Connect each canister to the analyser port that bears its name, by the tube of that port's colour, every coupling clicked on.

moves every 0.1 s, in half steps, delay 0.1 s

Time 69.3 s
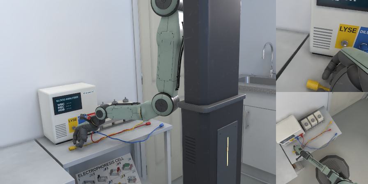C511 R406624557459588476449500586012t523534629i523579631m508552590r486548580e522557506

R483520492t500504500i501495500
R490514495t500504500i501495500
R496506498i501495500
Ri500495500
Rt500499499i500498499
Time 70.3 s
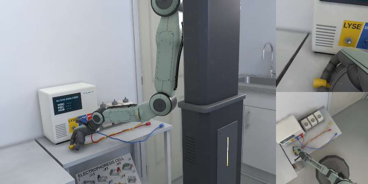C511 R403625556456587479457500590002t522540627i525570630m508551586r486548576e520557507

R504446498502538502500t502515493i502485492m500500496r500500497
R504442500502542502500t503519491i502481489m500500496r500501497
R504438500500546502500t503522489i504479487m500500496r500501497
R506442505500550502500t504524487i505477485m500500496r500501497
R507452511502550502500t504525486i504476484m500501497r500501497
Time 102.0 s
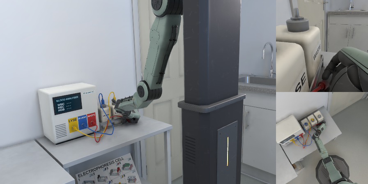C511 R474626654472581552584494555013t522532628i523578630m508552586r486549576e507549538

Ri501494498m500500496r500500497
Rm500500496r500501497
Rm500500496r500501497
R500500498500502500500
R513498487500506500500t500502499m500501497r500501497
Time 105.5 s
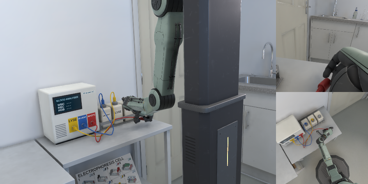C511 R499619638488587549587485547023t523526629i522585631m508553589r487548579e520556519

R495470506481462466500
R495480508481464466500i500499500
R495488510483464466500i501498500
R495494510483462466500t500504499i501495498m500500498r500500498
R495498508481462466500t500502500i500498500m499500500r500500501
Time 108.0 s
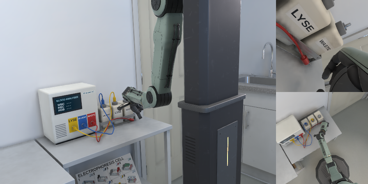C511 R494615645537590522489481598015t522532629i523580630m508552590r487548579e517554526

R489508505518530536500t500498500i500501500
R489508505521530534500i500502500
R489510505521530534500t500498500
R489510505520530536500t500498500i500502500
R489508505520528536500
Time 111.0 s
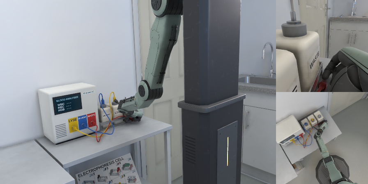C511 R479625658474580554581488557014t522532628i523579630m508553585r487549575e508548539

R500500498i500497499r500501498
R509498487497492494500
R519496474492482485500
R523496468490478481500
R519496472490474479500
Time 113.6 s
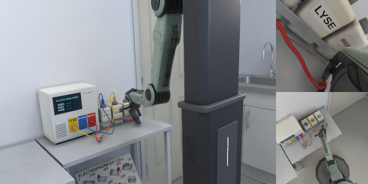C511 R490626643533594509473500596013t522533628i523579631m508553581r487550572e516552532

hold
Rt500498501i499503500m500500503r500499502
Ri500502500m500500505r500499505
Rm500500506r500499506
Rm500500505
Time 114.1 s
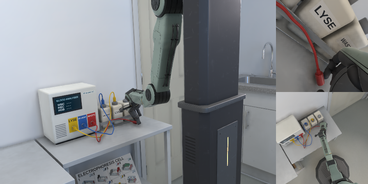C511 R490625643532594509473500596016t522531628i523581631m508552585r487548576e516552532

Rr500500503
Rm500500502
hold
R498500500
R492500499500506502500
R486498497500514502500
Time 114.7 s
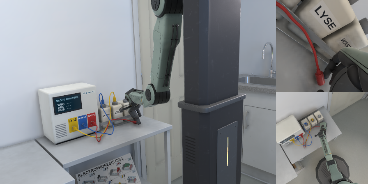C511 R490626643532594509473500596016t522531628i523581631m508552589r487548580e516552532

R482498496500518504500
R484498496500518504500
R484498498500516504500
R486500499498514504500
R492500497498508502500
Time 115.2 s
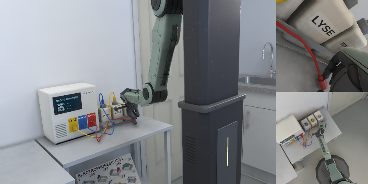C511 R485625642530595504489499599016t522531628i523581631m508552589r487548580e513551535

hold
hold
hold
hold
hold
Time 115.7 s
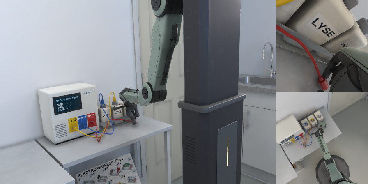C511 R484625642529596503491500600016t522531628i523581631m508552589r487548580e512551535

R496504502i500499500
R494506501t500501500i500498500
R494506501t500502500i500498499
R496504500t501507498i501493497m500500498r500500498
Rt501512496i502489495m500500496r500500496
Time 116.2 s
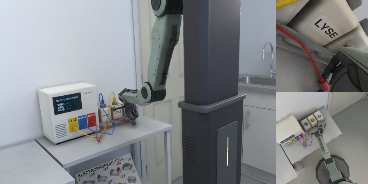C511 R483626642530595503491500600014t522533628i523580630m508552589r487548580e512550536

Rt501513495i502488495
Rt501514495i502488495m500500496r500500496
Rt503521490i504481490m500500496r500500497
Ri504480489m500500496r500500497
R500502500t503522488i505477487m500500496r500501497
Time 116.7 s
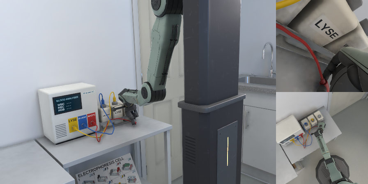C511 R483626642529596503491500600002t523542627i524574629m508552583r487548574e512550536

Rt502523487i505476486m500500496r500501497
Rr500501497
Rm500501497r500501497
R502492500501504508500
R506472503506508523500
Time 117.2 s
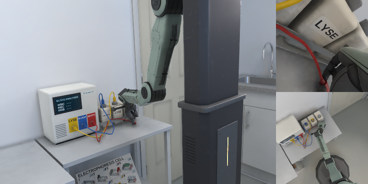C511 R483626642529596503491500600002t523542628i524574630m508553577r487550569e511550536

R507446507509512533500i505476485m500501499r499502499
R509424509510514541500
R509410511511516545500
R509406513511516545500
R506410517511516545500
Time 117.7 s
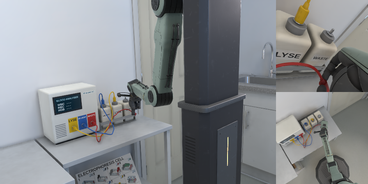C511 R484607644494599510506491599003t523542628i524574630m508554576r486552568e519554529

R506420521511516547500
R507432525511516547500
R507438529511516547500
R507446533511516547500
R506454537511516547500
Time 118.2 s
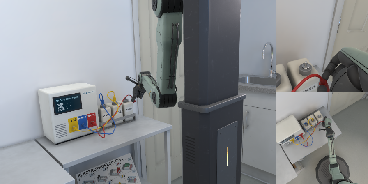C511 R483587652454586524526487596003t522542628i524574630m508554576r486552568e523555525

R504462539512516543500
R504468537510514537500
R503476528505510527500
R503490514503504512500
R500496504
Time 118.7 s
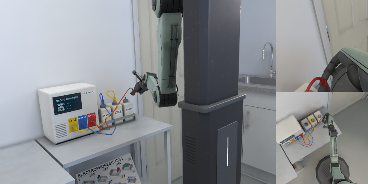C511 R483577661432564536540491591003t520542628i524574630m508554576r486552568e525554527

hold
hold
hold
R483500508496500504500t506523486i506475483
R466500515493500507500
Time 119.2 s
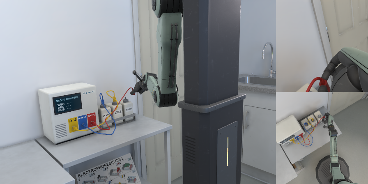C511 R483577661432564536541491591003t520542628i524574630m508554576r486552568e525554527

R458500520493500509500
R456500519493500511500
R460502518495500512500
R466508515495500508500
R477512510
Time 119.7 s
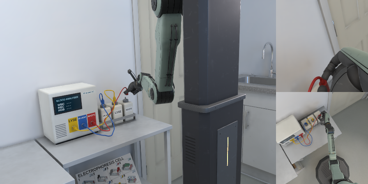C511 R471578666427559533541500591003t521542628i524573630m508554576r486552568e522552534

R489514505498500502500
R498512502
R500510500
R500510498
R500512498
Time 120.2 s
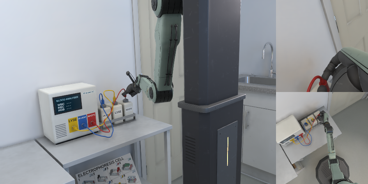C511 R468581667426559532541502591003t522542628i524573630m508554576r486552568e521551536

R500512500
R500516498502500500500
R500520498
R500522498
R498522498500500498500
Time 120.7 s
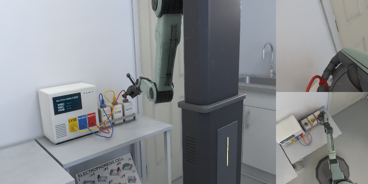C511 R469583667426558533541500591003t523541628i524573630m508554576r486552568e521552536

R498526496500500498500
R498532496500500498500
R498536496
R497538494498500498500i505477486
R497536494
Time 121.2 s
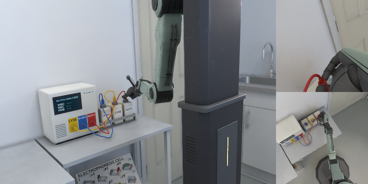C511 R469585667427558535541496591003t525541628i524573629m508554576r486552568e521552535

hold
R496536496496500500500
hold
hold
R496526496
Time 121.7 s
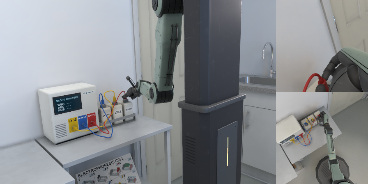C511 R469586667427558536541495591003t526541627i524573629m508554576r486552568e521552535

R496518496492500501500
R496510498492500501500
R496502498494498501500t500518490i503482490
R496496498496498502500t500507497i501493497
R496492500t500499500i499500500
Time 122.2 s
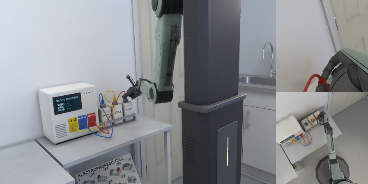C511 R469586667426559533541499591003t525542628i527573630m508554576r486552568e521552535

R498492500498500502500i498500500
Rt501499500i499501500
Rt501499499i500500499
Rt501497500i499502499
R500498498t501496500i500502499
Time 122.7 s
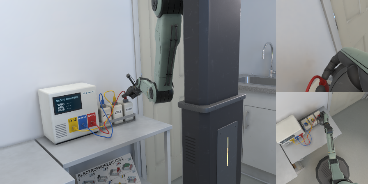C511 R469584667426559532541501591006t525539627i524576630m508554576r486552568e521552536

R519494490t501497500i500502499
R544488479t500499500i500501500
R570480467t499496500i500504500m500499504r500498503
R585474461t497498501i499502501m500500507r501497507
R584472463t497494501i499505501m500500507r501497508
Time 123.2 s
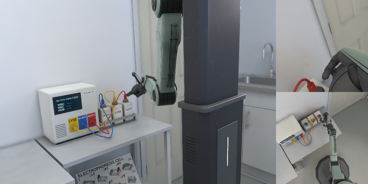C511 R480581661426559533541501591013t525534628i524580629m508554578r486551569e524553530

R578474466t498497501i499502501m500500507r501499507
R563478472t499495500i499505500m500499506r500499505
R547482477t499493500i499507500m500499505
R528490487t499491502i499508502r500500502
R511498495
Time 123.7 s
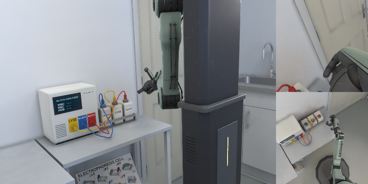C511 R498574654426559533541501591024t522526628i522587630m508553589r487548579e529556521

hold
hold
hold
hold
hold
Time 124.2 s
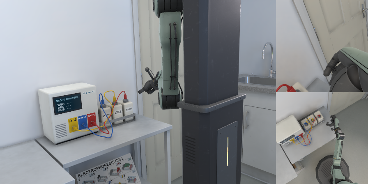C511 R498574653426559532541501591031t522522630i522591632m508553589r487549579e529556521

hold
hold
hold
hold
hold
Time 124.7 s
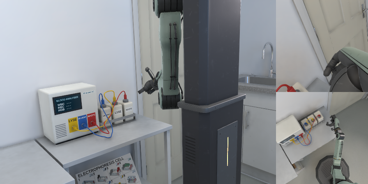C511 R498574653426559532541501591031t522522630i522591632m508553589r487549579e529556521

done
